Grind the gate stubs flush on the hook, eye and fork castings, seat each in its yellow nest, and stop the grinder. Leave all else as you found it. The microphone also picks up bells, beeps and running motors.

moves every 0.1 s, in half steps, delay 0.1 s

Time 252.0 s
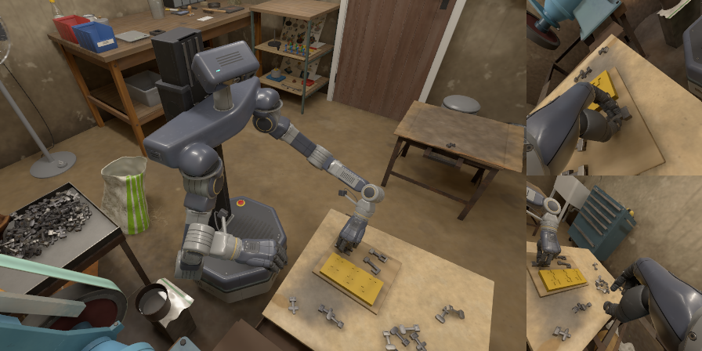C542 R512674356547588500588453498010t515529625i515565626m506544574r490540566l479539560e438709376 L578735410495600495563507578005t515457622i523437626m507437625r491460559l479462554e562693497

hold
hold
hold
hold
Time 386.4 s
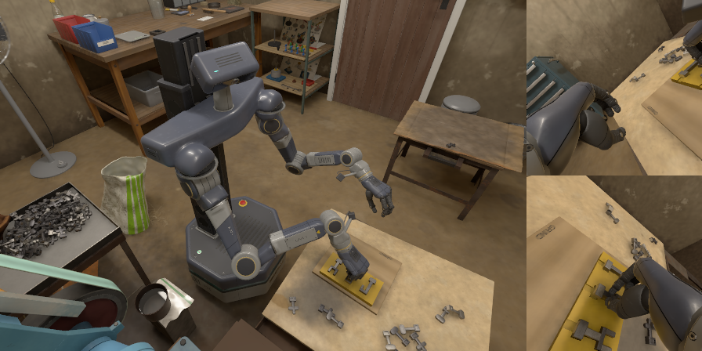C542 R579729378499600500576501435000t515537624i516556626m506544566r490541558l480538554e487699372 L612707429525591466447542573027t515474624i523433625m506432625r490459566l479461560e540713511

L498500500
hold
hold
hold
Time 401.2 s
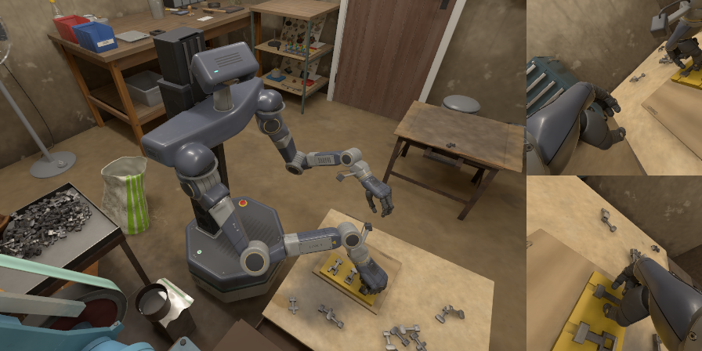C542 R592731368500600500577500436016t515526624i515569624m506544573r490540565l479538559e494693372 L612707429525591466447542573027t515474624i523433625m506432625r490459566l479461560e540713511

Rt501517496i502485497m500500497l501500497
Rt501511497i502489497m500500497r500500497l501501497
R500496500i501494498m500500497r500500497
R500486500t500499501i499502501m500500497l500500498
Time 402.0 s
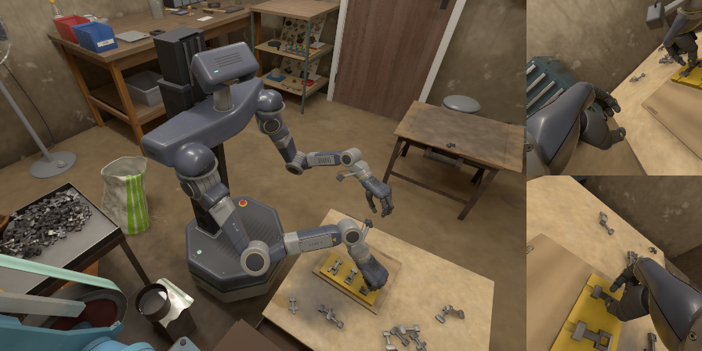C542 R591727369500600500577500436005t515533624i516563625m506543569r490541561l479540556e495692372 L612707429525591466447542573027t515474624i523433625m506432625r490459566l479461560e540713511

R484472511m500500502r500500502l500500502
R491484506m500500502r500500502
Rm500500502r500500502l500500502
Rm500500502r500500502
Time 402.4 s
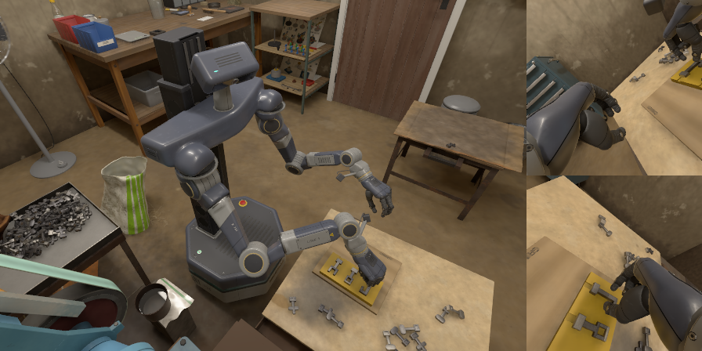C542 R589722370501600500577500436011t515529624i515566625m506543572r490541564l478539558e494692370 L612707429525591466447542573027t515474624i523433625m506432625r490459566l479461560e540713511

Rm500500502
Rm500500502
hold
hold
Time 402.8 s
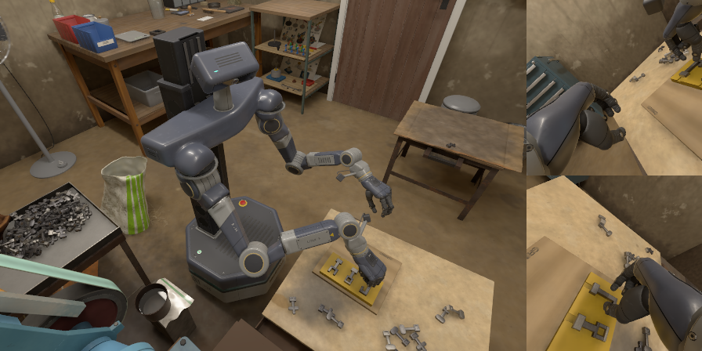C542 R589722370500600500577500436011t515528624i515566625m506543574r490541566l478539559e494691370 L612707429525591466447542573027t515474624i523433625m506432625r490459566l479461560e540713511

hold
hold
hold
hold
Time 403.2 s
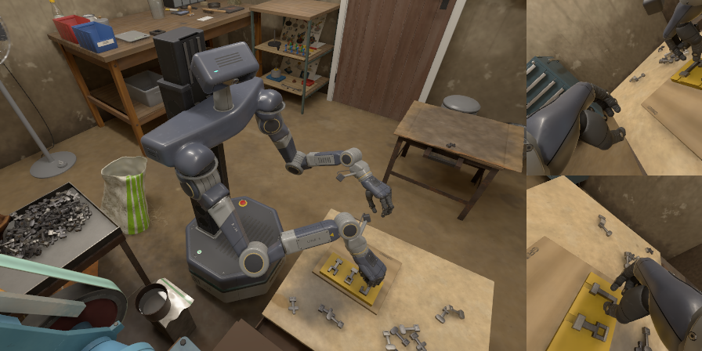C542 R589722370500600500577500436011t515528624i515566625m506543574r490541566l478539559e494691370 L612707429525591466447542573027t515474624i523433625m506432625r490459566l479461560e540713511

R492458500 L484480534500496500500t500505500i500495500m500495500
R479422498500498498500 L470462565500492500500t500513500i500486500m500487500
R449422492496490493500 L462454579500490500500t500521500i500479500m500479500
R419444483493484487500e428526467 L462456579500490500500t500524500i500479500m500476500
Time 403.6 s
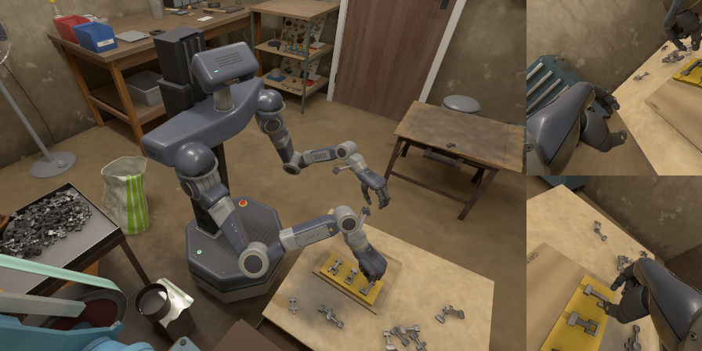C542 R586712370502600500578498437011t515528624i515566625m506543574r490541566l478539559e494690369 L608702438526590467444543571045t515483624i523423625m506423625r490459566l479461560e536714513

R404456480495482485500e411536471 L462456579500490502500t500525499i500480500m500475500
R400458481495480487500 L462456579502492502500i500487500m500483500
R401458483493480487500 L464456578502492502500t500509499i500493500
R401458483493480487500 L464456578500490502500i500495499
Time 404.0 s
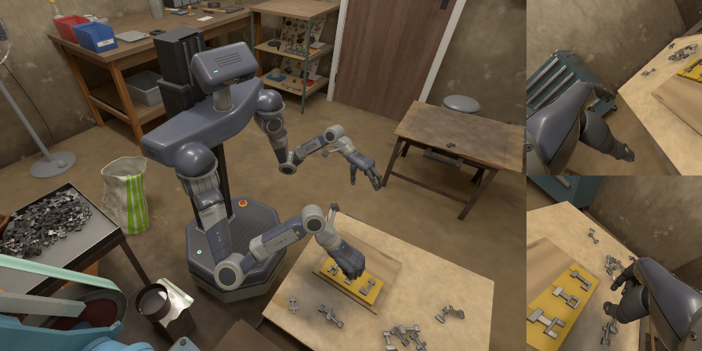C542 R566702365513599496585486449011t515528624i515566625m506543574r490541566l478539559e476697363 L601692455529591469439542567096t515511623i524398625m506395625r490459566l479461560e530716515

R400458481495480487500 L465456580500490500500
R400458481495480487500 L466460574502492500500
R400458481495480487500e416522518 L478474545
R402458480495480487500 L491490516
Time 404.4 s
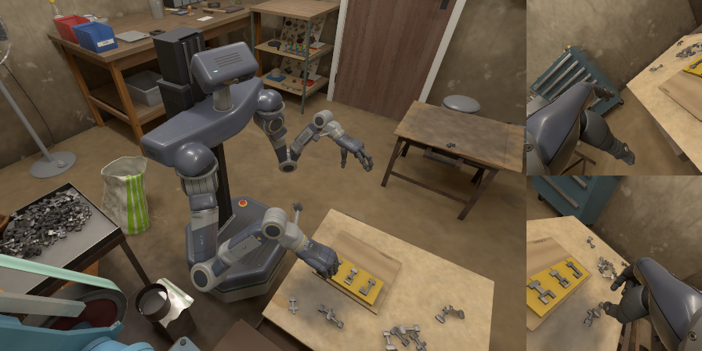C542 R546692361525597494589475463011t515528624i515566625m506543574r490541566l478539559e457704365 L594684471531590471435543563096t515512623i524395624m506394625r490459566l479461560e529716519

R402458480493480487500 L498500502500500502500
R400458481493480487500
R400458481495480487500
R402458480495480485500
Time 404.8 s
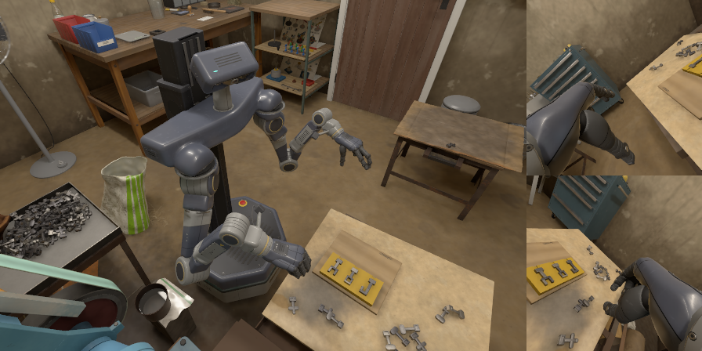C542 R525683357536593494590464477011t515528624i515566625m506543574r490541566l478539559e442708372 L593683472530591471434542563096t515512623i524395624m506394625r490459566l479461560e530715520

R402458480495480485500
R409460481495480487500
R441474489
R479490496500496498500
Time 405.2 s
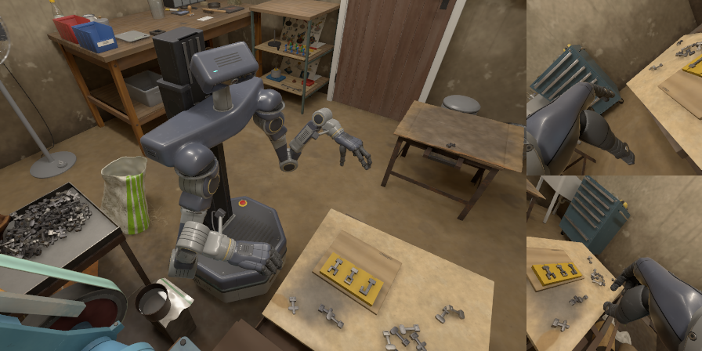C542 R506675353546589496588454491011t515528624i515566625m506543574r490541566l478539559e433709377 L593683472530591471434542563096t515512623i524395624m506394625r490459566l479461560e530715520

R498498498
hold
L498498502
hold
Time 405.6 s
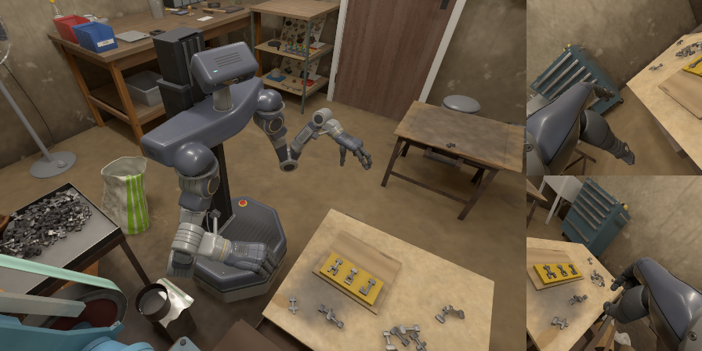C542 R505674353546589496588454492011t515528624i515566625m506543574r490541566l478539559e432709376 L593683472530591471434542563096t515512623i524395624m506394625r490459566l479461560e530715520

Rt503501500i500503501m500500501
Rt525511498i499517501m499499511r500499504l501500501
Rt545530487i500548493m497525543r499504528l500499511
Rt546547471i507561480m496577546r495542553l493519539
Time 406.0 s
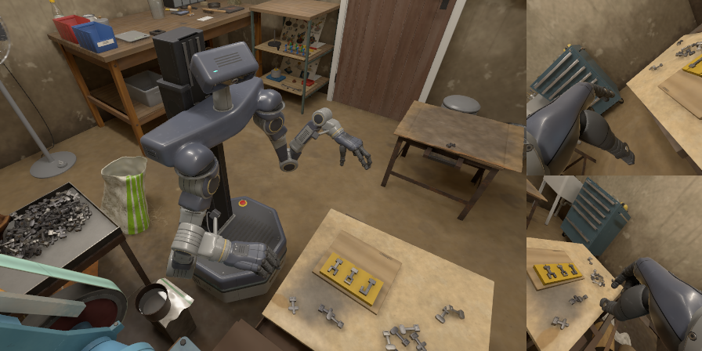C542 R505674353546589496588454492011t532534624i515578627m506542583r490539569l479538561e432709376 L593683472530591471434542563096t515512623i524395624m506394625r490459566l479461560e530715520

Rt522556459i511554472m497606511r490595532l483561539
Rt495548461i508526483m501581482r491596499l478580511
Rt491526478i505509492r499558477l488561485
Rt491510493i502502498m502503497r502511492l497521488
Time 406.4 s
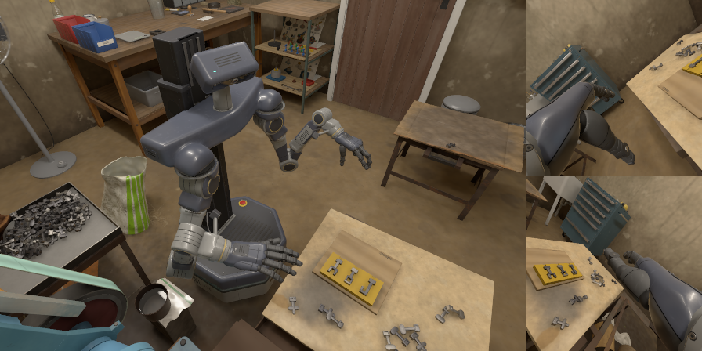C542 R505674353546589496588454492031t564598578i524639602m503648607r480635607l459608598e432709376 L593683472530591471434542563096t515512623i524395624m506394625r490459566l479461560e530715520

Rt498495505i496484514m500479515r502494505l501502498
Rt494481512i491451527m499432519r503456519l502484510
Rt485467512i492421523m501404485r505415500l511443509
Rt472458503i497430508m502423458r506415462l516426482
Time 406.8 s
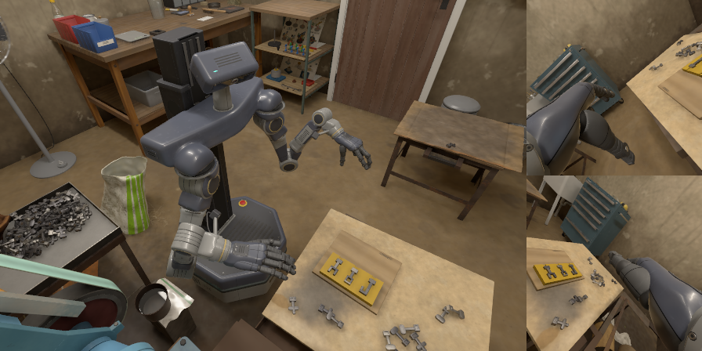C542 R505674353546589496588454492000t555589586i518607624m503600626r484610618l461606598e432709376 L593683472530591471434542563096t515512623i524395624m506394625r490459566l479461560e530715520

Rt471464495m503466458r505451448l513445460
Rt480476493i501485497r502487465l509480463
Rt490490495i501493498m500498493l503498483
Rt496497496m500500494r500500496l501500495
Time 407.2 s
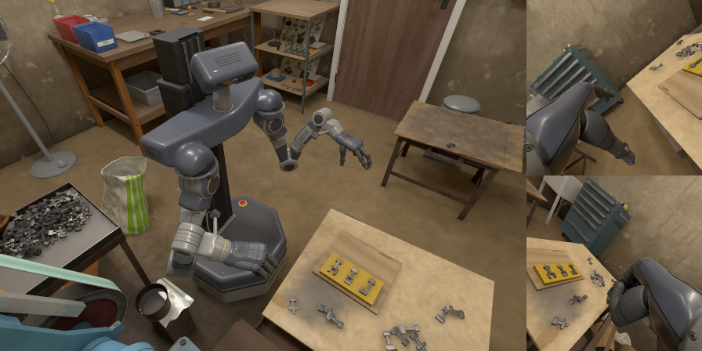C542 R505674353546589496588454492000t525547583i517552626m506544579r490540569l477538563e432709376 L593683472530591471434542563096t515512623i524395624m506394625r490459566l479461560e530715520

Rt497498498i500498499
Ri500499500 B500500494
B500500486
Rt500499500 B501500477
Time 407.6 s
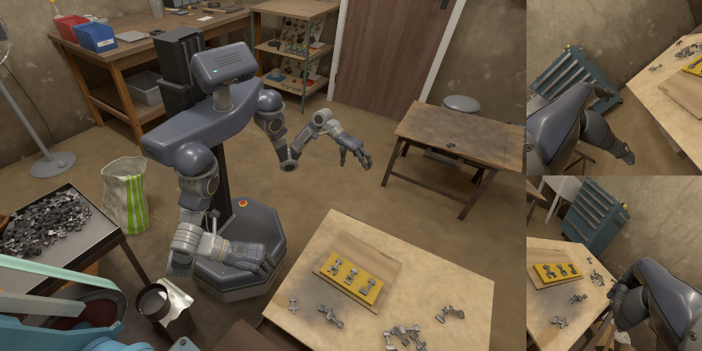C542 R503674352546589496588454491000t521545580i517548625m506544574r490540566l478538560e431709376 L593683470530591471435542564096t515512623i524395624m506394625r490459566l479461560e530715519

B501500469
B501499461
B501499454
B502499447
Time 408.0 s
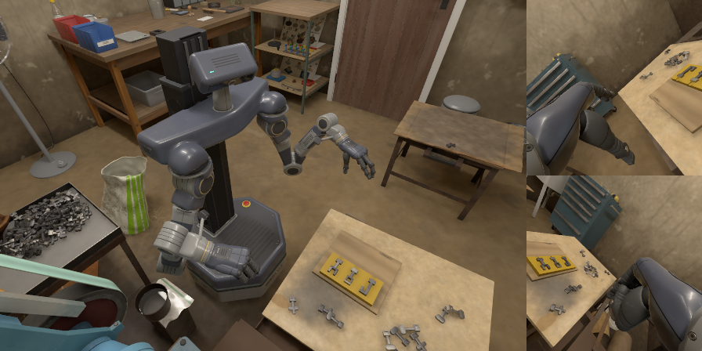C542 R492674348545589491587454482000t521544580i518548625m506544574r490540566l478538560e423709379 L593683457527591468442542570096t515512623i524395624m506394625r490459566l479461560e535715513

B502500440
B502500435
B502499430
B502499426
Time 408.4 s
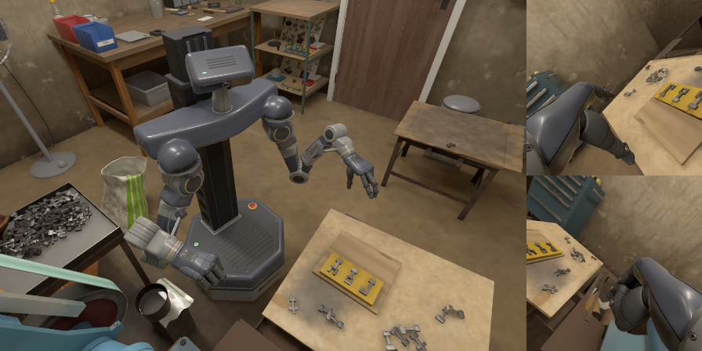C542 R470674344543589483582454466000t521544580i518548625m506544574r490540566l478538560e409709387 L590683432520591463456542579096t515512623i524395624m506394625r490459566l479461560e542715498

B502499422
B502499420
B502499418
B502499418
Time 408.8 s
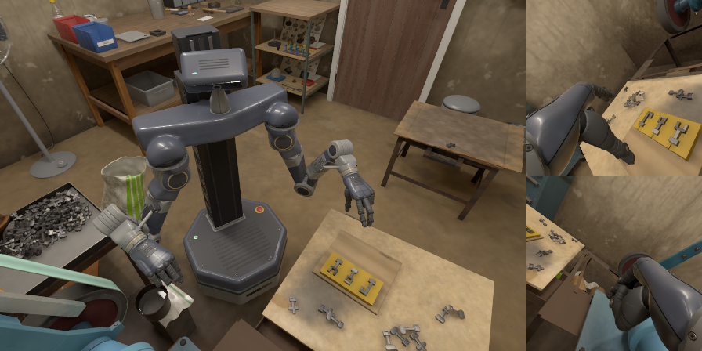C542 R441674345538589473572454448000t521544580i518548625m506544574r490540566l478538560e392709401 L578683402511591460476542588096t515512623i524395624m506394625r490459566l479461560e548715478

B502499418
B502499419
B502499421
B502499424
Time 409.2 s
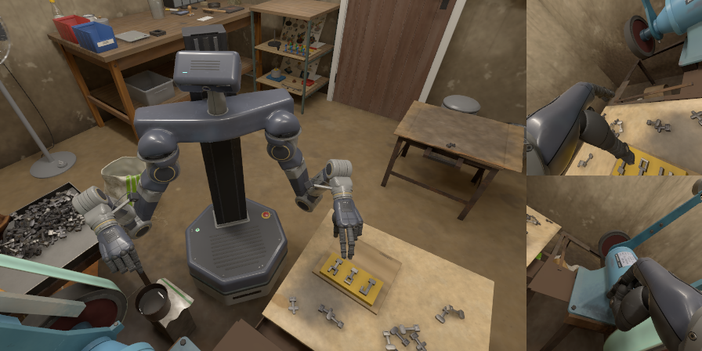C542 R415674352531589466558454433000t521544580i518548625m506544574r490540566l478538560e378709419 L561683377502591458496542591096t515512623i524395624m506394625r490459566l479461560e548715456

B502499427
B502499431
B502499437
B502500443
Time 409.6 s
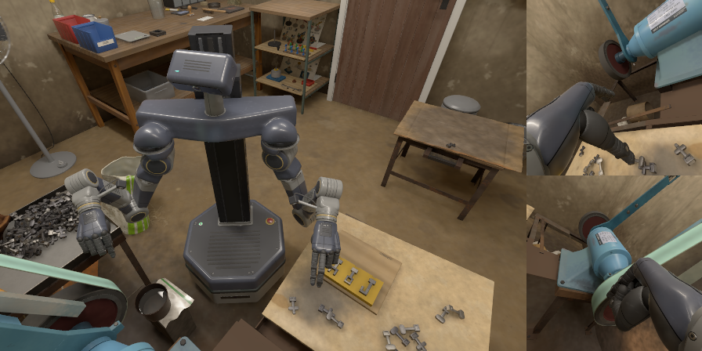C542 R388674366522589459540454421000t521544580i518548625m506544574r490540566l478538560e370709438 L536683355492591459518542589096t515512623i524395624m506394625r490459566l479461560e544715436

B501500450
B501499457
B501499464
B501500472
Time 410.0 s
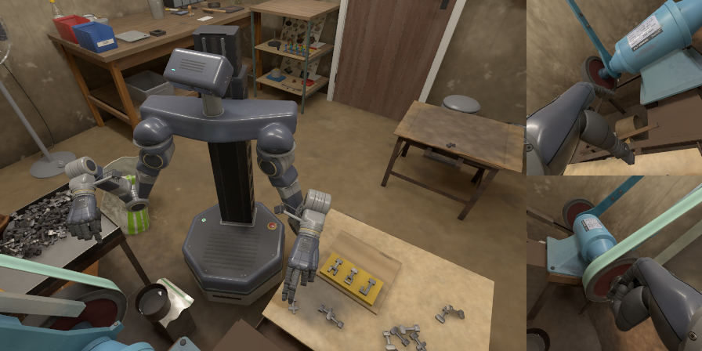C542 R375674377515589456528454416000t521544580i518548625m506544574r490540566l478538560e367709452 L520683345486591461531542585096t515512623i524394624m506394625r490459566l479461560e538715423

B501500480
B500500489
hold
hold
